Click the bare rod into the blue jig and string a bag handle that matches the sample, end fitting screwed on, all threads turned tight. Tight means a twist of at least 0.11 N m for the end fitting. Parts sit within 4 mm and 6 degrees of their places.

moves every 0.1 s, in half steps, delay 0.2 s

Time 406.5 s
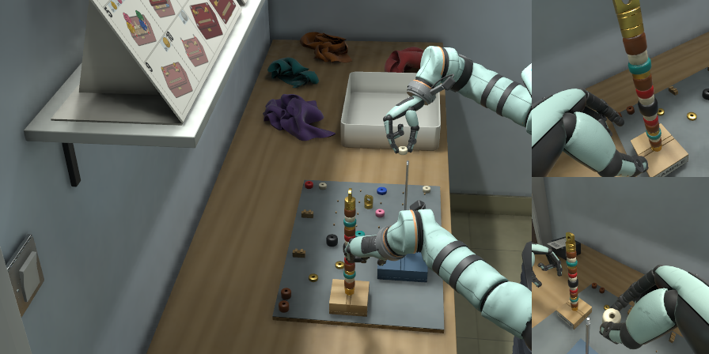C532 R561716615504583444400500494008t513524604i514550605m505538553e606715703 L536749563509589546598500481029t513490604i513432605m505463562e600719479

hold
R504498499498498500500
R502498502
hold
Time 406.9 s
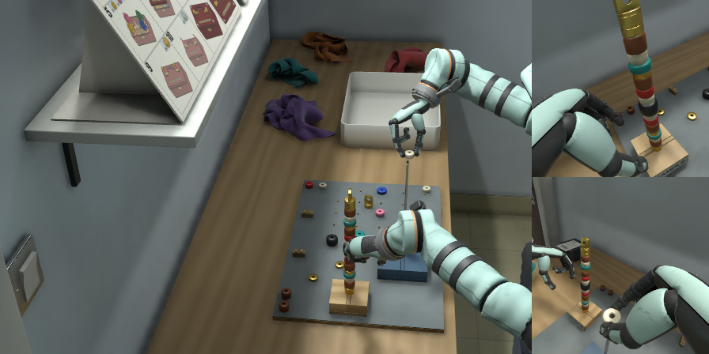C532 R562716612504582443400500493008t513524604i514550605m505538553e605715702 L536749563509589546598500481029t513490604i513432605m505463562e600719479

hold
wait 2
R503498504 L503496504
hold
hold
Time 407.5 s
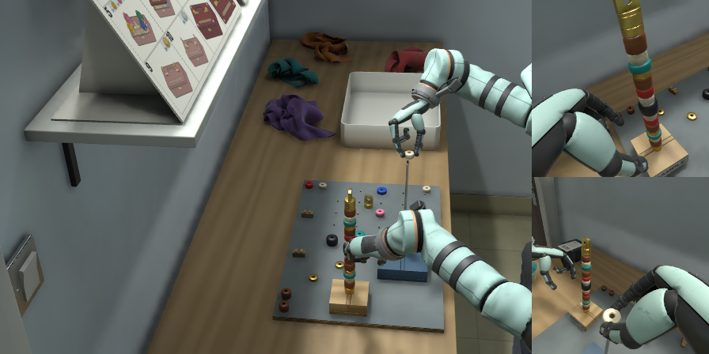C532 R562716612505582443400500492008t513524604i514550605m505538553e605715702 L536749563509589546598500481029t513490604i513432605m505463562e600719479

hold
R500506502
R498516500
R500520500
R502520500
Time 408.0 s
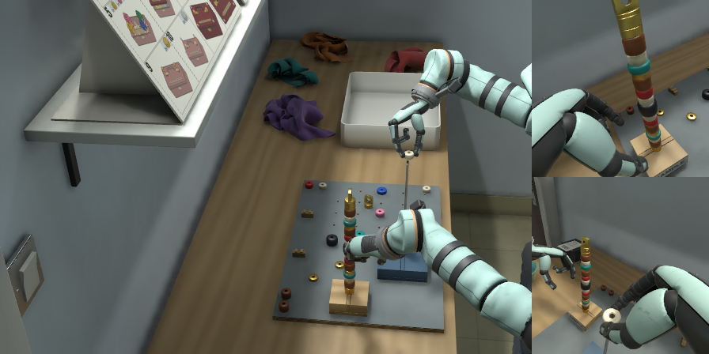C532 R562717612505582443400500492008t513524604i514550605m505538553e605716702 L536749563509589546598500481029t513490604i513432605m505463562e600719479

R502528502
R502540502
R502562502
R502584502
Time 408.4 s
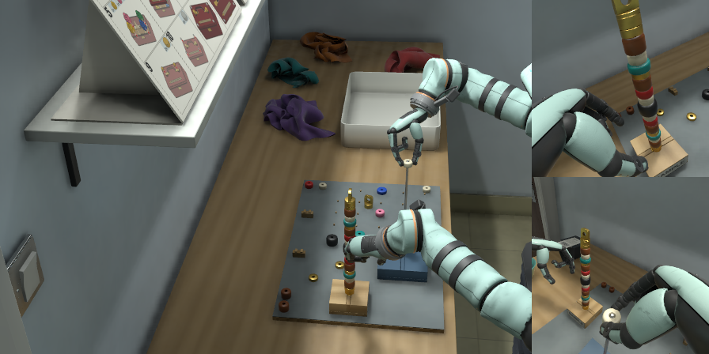C532 R562724612505582443400500492008t513524604i514550605m505538553e605721704 L536749563509589546598500481029t513490604i513432605m505463562e600719479

R502594500
R502592500
R502578502e507566503
R502558502
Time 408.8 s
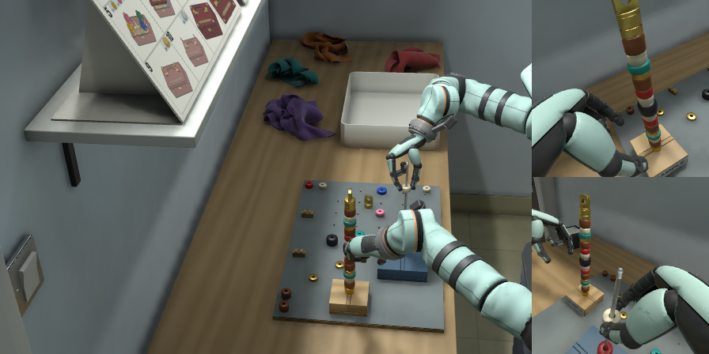C532 R562743612505582443400500492008t513523604i514550605m505538553e607734706 L536749563509589546598500481029t513490604i513432605m505463562e600719479

R502530500
R502508502
R502498502
hold
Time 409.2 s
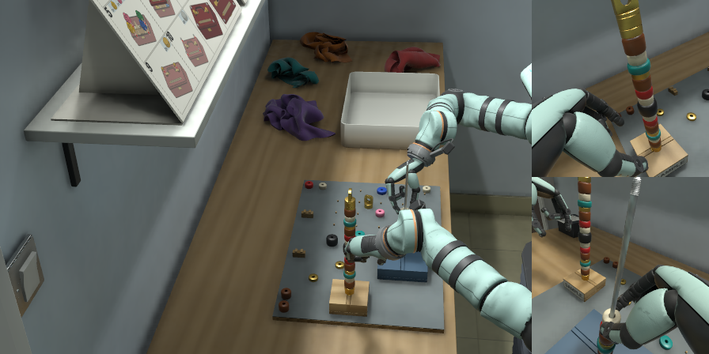C532 R562754612505582443400500492008t513523604i514550605m505538553e608741706 L536749563509589546598500481029t513490604i513432605m505463562e600719479

Rt502508499i501492498 L505496503500498500500
Rt500503499i500497499 L522490510502494502500
R501496504500502500500t500499500i500501500 L540482519504488501500
R499496525500508500500t500499500 L556468536506480501500
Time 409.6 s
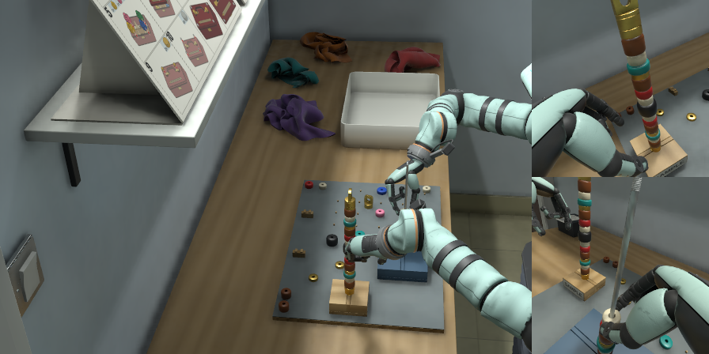C532 R562754612505582443400500492009t513523604i514551605m505538553e608741706 L537749563508588546598500482029t513490604i513432605m505463562e600719479

R493498550500514500500t500499500i500502500 L559460556506474501500
R481508573500522500500t500498500i500504500 L545458575506478501500e449486542
R468516588502532500500t500492500i500511500m500501503 L525460587506484501500e432488562
R461522593502536498500i500512500m500499505 L506468595506488501500
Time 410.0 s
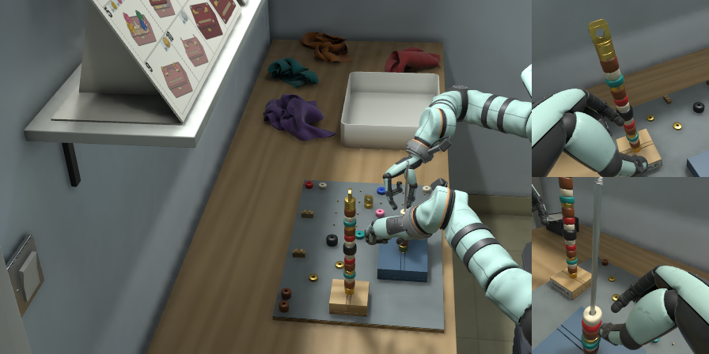C532 R559755622499582443400500503012t513521604i513553605m505538553e613740712 L548741575499586551600502500029t513490604i513432605m505463562e597715483

R458524589502536498500i499509500m500500505 L490476596504492501500
R456524588502536500500m500500505 L479484594504496501500
R455524586502536502500m500500504 L472494591504500501500
R453522586502534502500m500499504 L464506588504504501500
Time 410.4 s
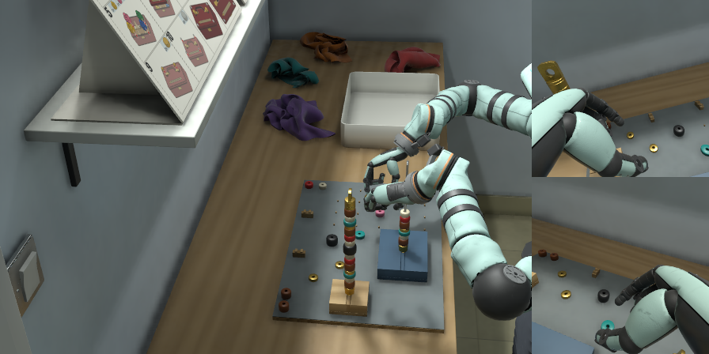C532 R550760639487582445403502526024t513514604i513564605m505538558e620740717 L547736593495585553600502506029t513490605i513432605m505463562e584713496

R453522586502534502500 L457516584504506501500
R451522587500534502500 L451532576504508499500
R451520587500532502500 L450544567504512499500
R453518586502530502500 L452558556504514501500
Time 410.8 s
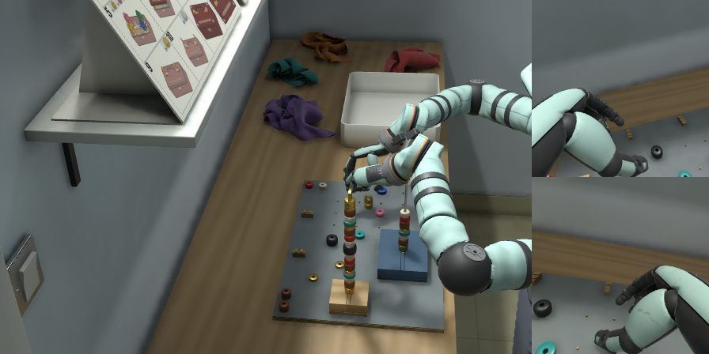C532 R539766659473583451413501550025t513514604i513564605m505537562e625741720 L538739613497584555600502503029t513490605i513432605m505463562e574716514

R453520584500530502500 L453570544504514501500
R453524584500530502500 L459580532504514499500
R458528579501528504500 L465588521504514499500
R470534559501520504500 L474592511502512502500
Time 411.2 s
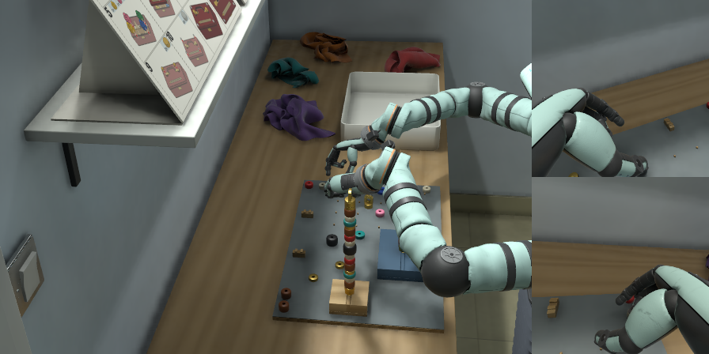C532 R528771679462582458427501568025t513514604i513564605m505537562e626743720 L528752625504583556600500492029t513490605i513432605m505463562e569727526

R482536536500514502500 L482592503502510502500
R492520514500508502500 L492576500502508500500e505544505
R500504502 L497556496
L499528496
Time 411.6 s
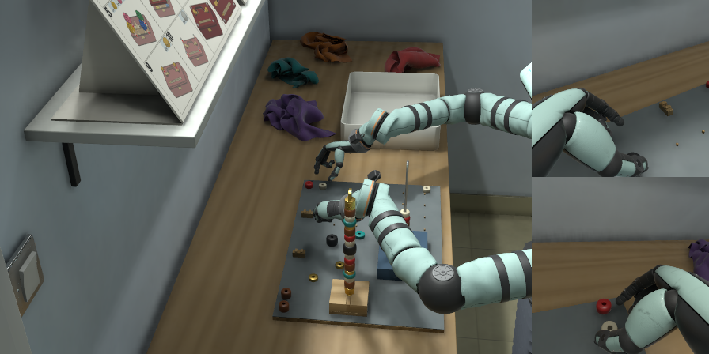C532 R521779691456582463436501577025t513514604i513564605m505537562e625747719 L523772628510582556599500483029t513490605i513432605m505463562e569740530

hold
hold
hold
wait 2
R501494496 L501496496
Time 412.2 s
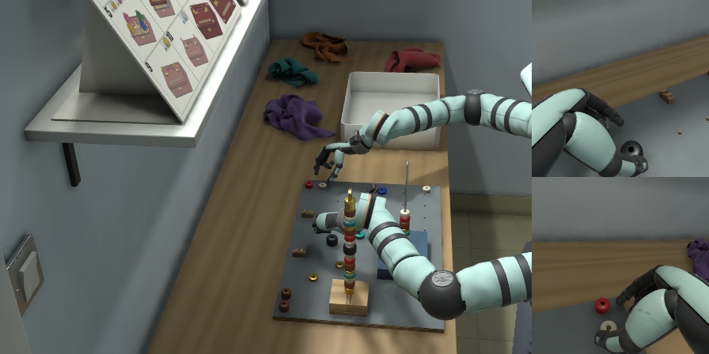C532 R521779691455582464437500578025t513514604i513564605m505537562e625748719 L522778628510582557598500483029t513490605i513432605m505463562e570744530

R501494494
hold
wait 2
L504510497500502500500t500495500i500505500
L506524499
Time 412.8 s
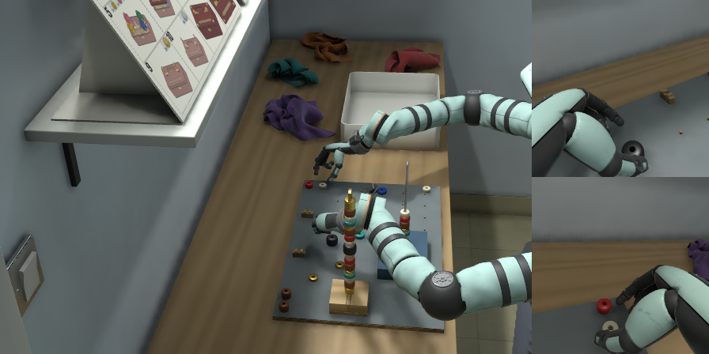C532 R521779690455582464437500578025t513514604i513564605m505537562e625748719 L522778628510582557598500483029t513490605i513432605m505463562e570744530

L506528499t500495500i500505500
L504526499t500496500i500505500
L504514499t500496500i500505500
Lt500496500i500505500
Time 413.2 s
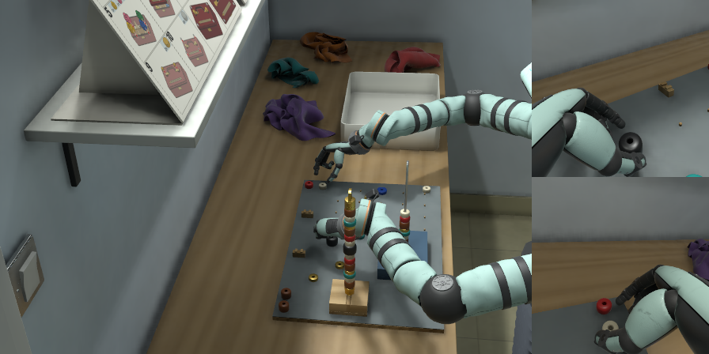C532 R521779690455582464437500578025t513514604i513564605m505537562e625748719 L523783628511582556598500482022t513485605i513437605m505463562e571748530

Lt500496500i500505500
Lt500496500i500506500
Lt499496500i500506500
L502494500t499498499i500503499
